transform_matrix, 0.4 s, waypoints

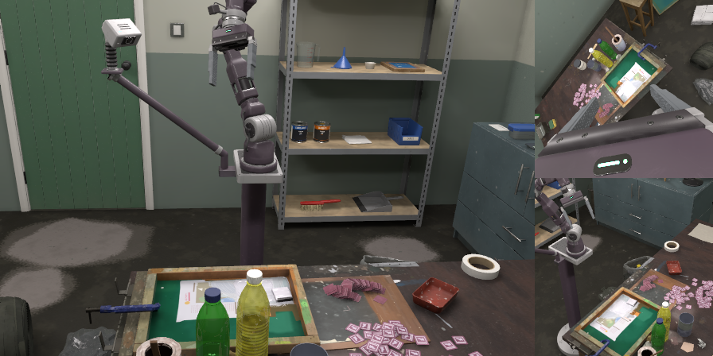R 305 -106 576, 53 -6 -85, -50 -83 -25, 110. Camera 1698 -178 852, -92 12 -38, 12 99 4
matrix: 0.689 -0.496 0.529 0.305 -0.553 -0.831 -0.059 -0.106 0.469 -0.252 -0.846 0.576; gripper: 0.110

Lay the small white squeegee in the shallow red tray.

matrix: 0.527 -0.699 0.483 0.322 -0.797 -0.604 -0.005 -0.097 0.295 -0.382 -0.876 0.536; gripper: 0.107
